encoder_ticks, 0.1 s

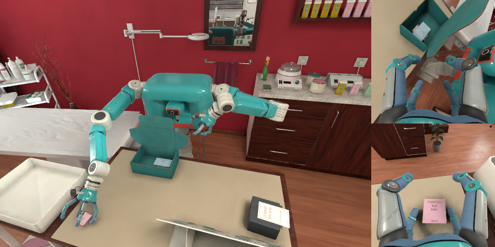R joints 76 34 -82 49 -143 43 29, 767 -279 54, 78 -17 -60, -57 -60 -57, 99, tips 0 -56 123, 56 0 123, 0 56 123, -56 0 123. L joints 62 74 -34 130 -59 72 -26, 322 160 250, -8 -62 -78, -8 -78 62, 66, tips 0 40 123, 39 0 123, 0 -39 123, -40 0 123. Torso joints 395. Base. Camera 1110 281 817, -81 -18 -56, -19 98 -4
2912,2430,1120,2609,423,2535,2374,99,0,-56,123,56,0,123,0,56,123,-56,0,123,2751,2894,1666,3530,1373,2870,1752,66,0,40,123,39,0,123,0,-39,123,-40,0,123,395,0,0,2048

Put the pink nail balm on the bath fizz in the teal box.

2912,2430,1120,2609,422,2534,2374,95,0,-52,123,52,0,123,0,52,123,-52,0,123,2751,2893,1665,3529,1373,2871,1751,66,0,39,123,40,0,123,0,-39,123,-40,0,123,395,0,0,2048
